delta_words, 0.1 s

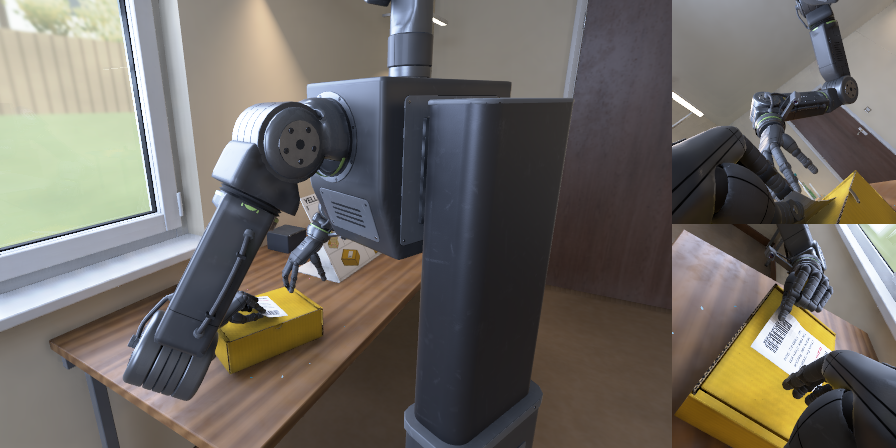R -79 431 904, 9 99 5, -88 10 -46, 80, tips 13 -7 104, 17 86 105, 3 86 105, -11 86 102, -24 85 87. L -179 449 791, 62 53 58, -41 85 -34, 0, tips 13 -33 104, 14 -42 105, 5 -37 56, -9 -35 50, -18 -34 45. Base. Camera 552, 0 29 96, 100 1 0

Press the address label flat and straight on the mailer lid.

R left 12 down 5 near 36 tipaway 2 ccw 4 tipright 4 close 1t500501500i500500500m499500500r500499500l500500501 L right 0 open 1t502494498i500505498m500500501r500500500l500500500 B500500500
